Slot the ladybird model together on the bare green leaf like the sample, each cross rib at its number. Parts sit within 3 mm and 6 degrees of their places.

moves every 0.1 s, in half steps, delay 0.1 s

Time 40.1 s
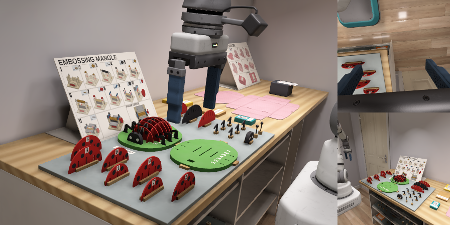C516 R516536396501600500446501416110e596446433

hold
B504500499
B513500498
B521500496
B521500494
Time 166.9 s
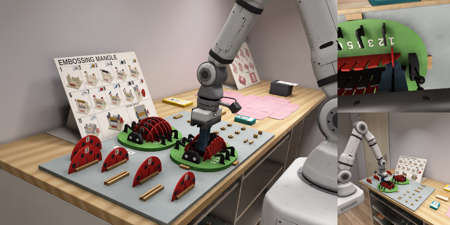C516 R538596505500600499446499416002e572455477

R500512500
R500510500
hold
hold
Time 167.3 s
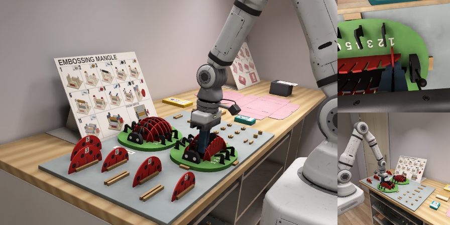C516 R538597505500600499446499416002e571456478

R500504500500500500511
hold
hold
R500500500
R500498500
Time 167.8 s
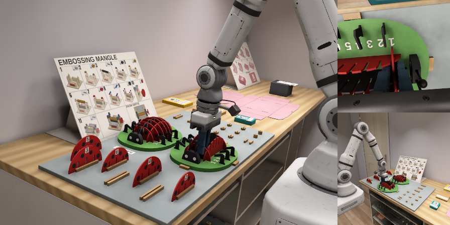C516 R538598505501600499446499416013e570457479

hold
hold
hold
hold
R500488500
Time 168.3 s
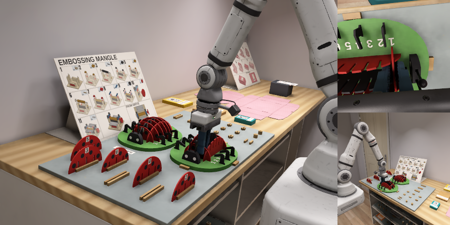C516 R538598505500600499446499416013e570456478

R500474500
R500450500
R501434498500504500500
R496430488500520500500
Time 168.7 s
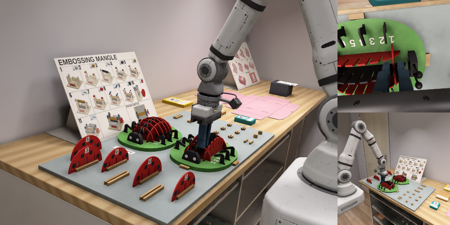C516 R537591505500600499446499416013e574454476

R492436476500538500526
R482450457500548500500
R476462440500554500500
R474474428500556500500
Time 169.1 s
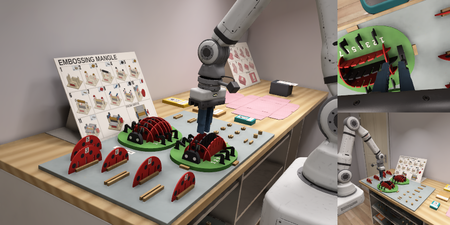C516 R535579499500600499426500433019e583449466

R473482424500556500500
R471492423500556500500
R469496422499556502500
R469500422497556501500
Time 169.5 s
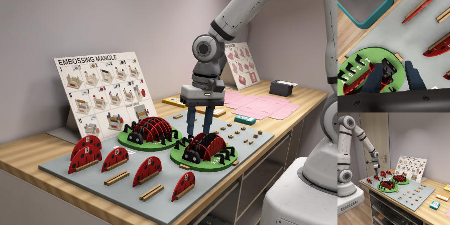C516 R530576484501600500406501467039e585447458

R471502423497556501500
R471508423498558499500
R471514423500558500500
R472524427500556500500
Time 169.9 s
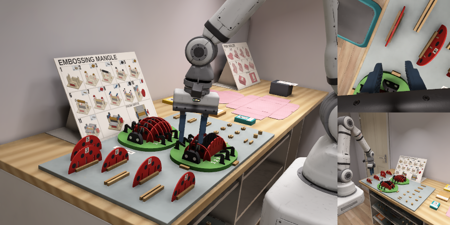C516 R524577468501600500400501506039e583447454

R474532433498554499500
R481542448498550499500
R485546465497544501500
R494540481499532502500
